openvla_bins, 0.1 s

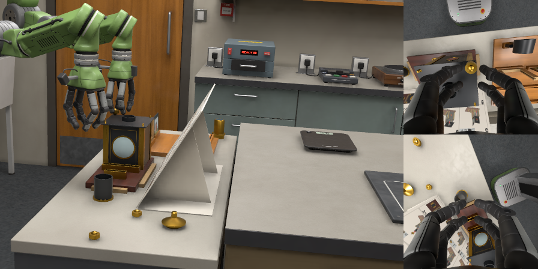R -294 -28 1422, -6 97 25, -86 -18 48, 14, tips 18 -15 147, 18 15 147, -18 14 146, -18 -15 147. L -252 -83 1738, -6 97 25, 23 -23 95, 31, tips 19 23 147, 18 -23 147, -18 -23 147, -18 23 146. Base. Camera 543, 6 -97 -25

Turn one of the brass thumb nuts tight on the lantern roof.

128 128 128 128 128 128 29 128 128 128 128 128 128 128 128 128 128 128 128 128 127 131 130 87 117 62 128 128 128 128 128 128 128 128 128 128 128 128 128 128 128
